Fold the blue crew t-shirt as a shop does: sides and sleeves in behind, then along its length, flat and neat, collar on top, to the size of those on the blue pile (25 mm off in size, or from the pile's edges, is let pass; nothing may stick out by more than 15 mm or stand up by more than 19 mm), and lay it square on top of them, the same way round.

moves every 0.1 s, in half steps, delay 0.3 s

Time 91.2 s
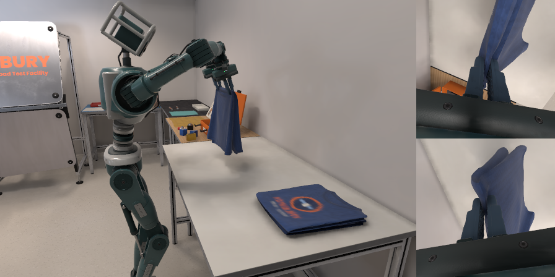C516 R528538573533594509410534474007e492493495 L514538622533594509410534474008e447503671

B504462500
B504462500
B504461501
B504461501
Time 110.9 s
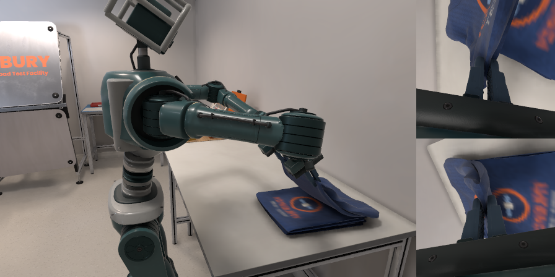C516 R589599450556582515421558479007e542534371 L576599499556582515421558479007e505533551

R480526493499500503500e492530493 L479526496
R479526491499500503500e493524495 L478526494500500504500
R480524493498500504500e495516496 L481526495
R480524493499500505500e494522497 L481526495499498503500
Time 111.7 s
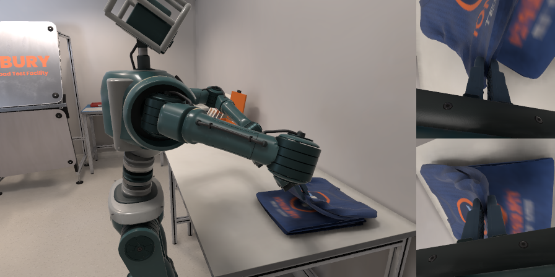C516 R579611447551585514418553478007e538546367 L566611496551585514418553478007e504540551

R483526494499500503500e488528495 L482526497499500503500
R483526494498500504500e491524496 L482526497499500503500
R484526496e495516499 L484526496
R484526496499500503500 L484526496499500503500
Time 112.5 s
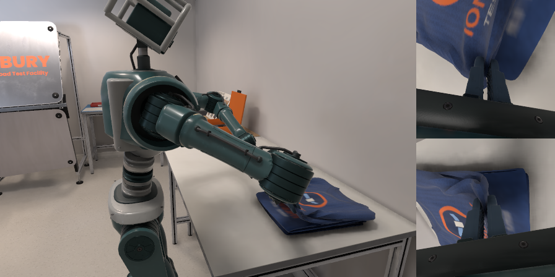C516 R573621446548587513416550477007e535554366 L559621495548587513416550478007e504545551

R492516498 L493514500
hold
L498500501501498502500
L498500501
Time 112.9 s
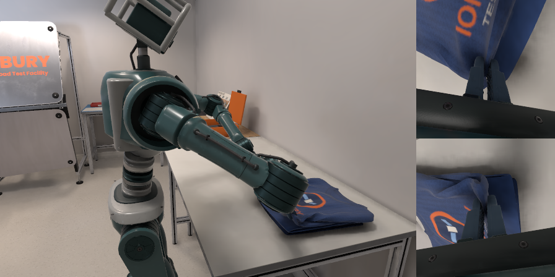C516 R570627445546588513415548477007e533558366 L557627494547587512415549477007e503548550

L500500500
hold
hold
hold
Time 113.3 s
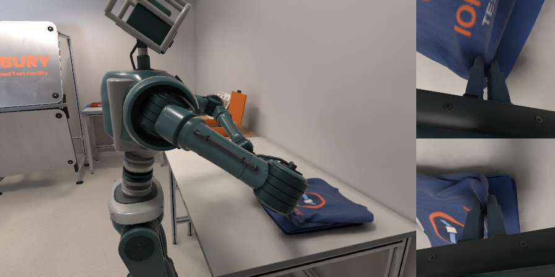C516 R570627445546588513415548477007e533559366 L557627494546588513415548477007e503549550

R511484503 L512484505
R522468506 L521468509
R526460506 L527460510e505470504
R526460506 L526460508e505468504
R525460507 L525458507
R525460507 L523458508
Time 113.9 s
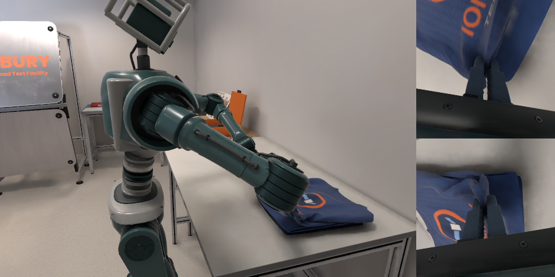C516 R572623445546588513415548477007e534557366 L559623495546588513415548477007e503547550

R523458508 L524458509
R523456508 L523458508500500500500
R522456506e511476507 L521456509
R522456506e511474507 L521454509
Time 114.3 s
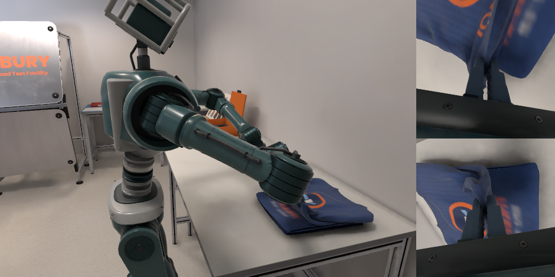C516 R577615447546588513415548477007e536554367 L564615496546588513415548477007e504541551

R521454504 L520454507
R519454505 L517454506
R517452506 L518452508
R519450505498500501500 L518450508
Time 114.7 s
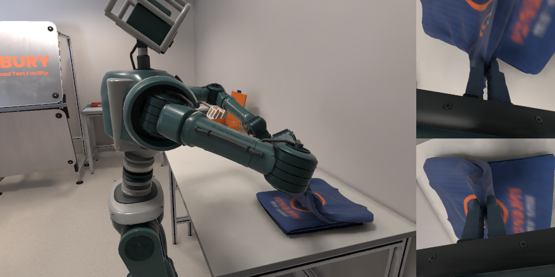C516 R582605449546588513415548477007e538549369 L569605498546588512415548477007e505535551

R519448505 L520448507499500503500
R520446507499500503500 L520446507
R520444507499500503500 L518444508499500503500
R519444505498500504500 L518444508500498504500
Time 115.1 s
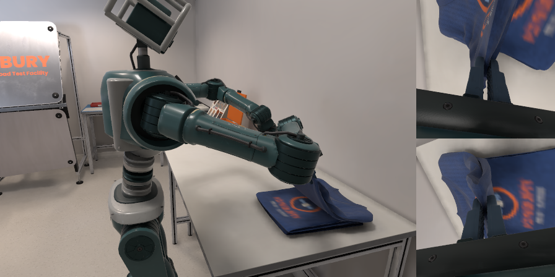C516 R587593450546588513415547477007e541544371 L573593499546588512415548477007e505529552

R517444506498500504500e511466515 L518442508500498504500
R516444507499502505500 L516444507500500504500
R512444505 L513444506498500504500
R510446506499500503500 L508446507499500505500
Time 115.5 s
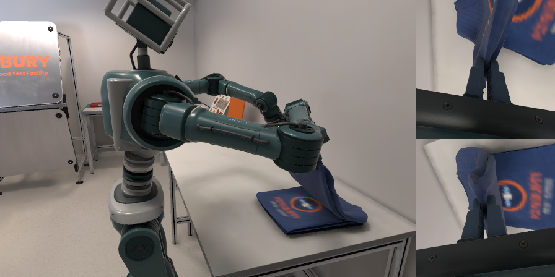C516 R591581452544589512414545476007e543538374 L578581501544589512414545477007e505523551

R509448504499500505500 L506448506
R505450501 L505450504500500504500
R499450503498500504500 L500450504
R495448503498500504500 L495448503499500503500
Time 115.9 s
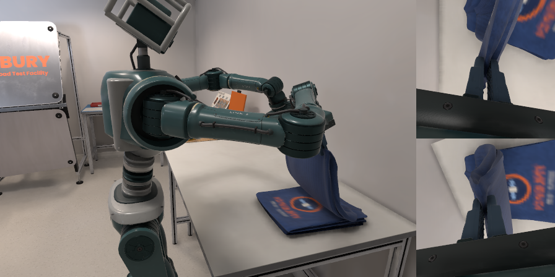C516 R593569453541591511413542477007e545533378 L580569502540591511412542476007e505518549

R489448502499500505500 L489446504499500505500
R487446501 L486446504
R484448500498500504500 L481448504500498504500
R479450500499500505500 L478450501499500505500
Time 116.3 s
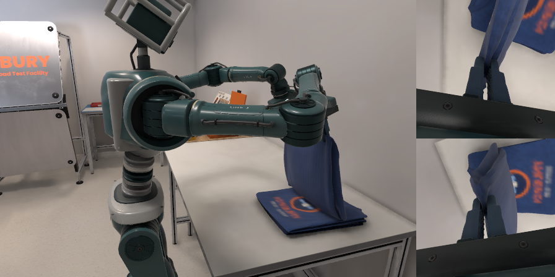C516 R593560454538592510411539476007e545529380 L580560503539592510411540477007e505514549

R475454501499500505500 L476456502499500505500
R475462501499500505500 L475462501499500505500
R475472501499500505500 L473472502499500505500
R474484499499500505500 L473482502500500504500
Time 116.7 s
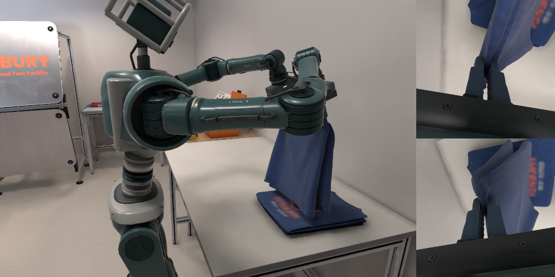C516 R589548454535593510410536476007e546523382 L576548503535593509410536476007e503509549

R472492500498500504500e497484499 L473492502499498505500
R469498499498500504500e495482496 L471498503500498507500e490492510
R468500500499500505500e495482491 L467500503500500507500
R465500500498500508500e496486493 L465500500499500505500
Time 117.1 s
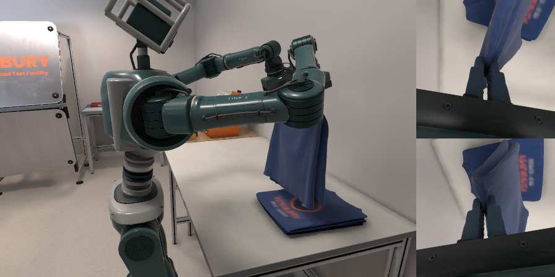C516 R584542454531595509409533475007e546520383 L570542503532594508409533476007e501506551

R465500500498500508500e495482496 L463500501499500505500
R463500501497500506500e493478492 L460500503499500505500
R459500501499500505500e494482494 L457498502500498507500
R456500500499500505500e493482492 L456500500500498507500
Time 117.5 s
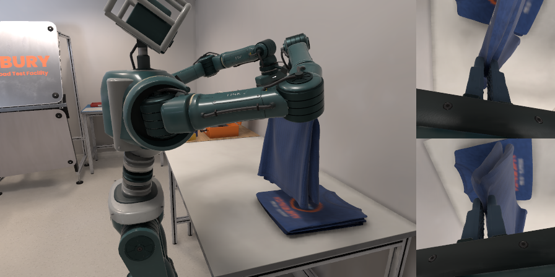C516 R577541454528596508408529475007e545517382 L564542503528596507408529475007e499505553

R455500498497500506500e493476495 L453500499500498507500
R453500499498498508500e493482492 L450500501497500506500
R449500500498498508500e492478493 L447500501497500506500
R447502501498498508500e489472493 L446500499498498508500
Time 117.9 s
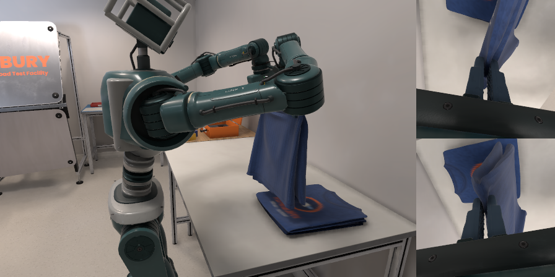C516 R568542455524597507407525474007e543512380 L555542504524597507407525474007e496504557

R446500499e488470495 L444498500500498507500
R443500498499500505500e488472495 L443498501500498507500
R442500499498500508500e492478498 L440500500498498508500
R440500500498498508500e490474499 L439500498498500508500
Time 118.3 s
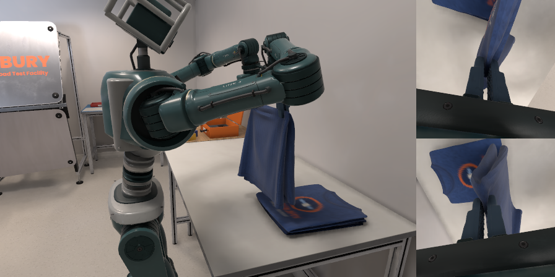C516 R557542455519598505406520473007e541507379 L543542504519598505406520473007e492504561

R438500501498498508500e487470501 L437500499498500508500
R442500499498498508500e489476502 L439500498498498508500
R462500499 L461498500
R486500499
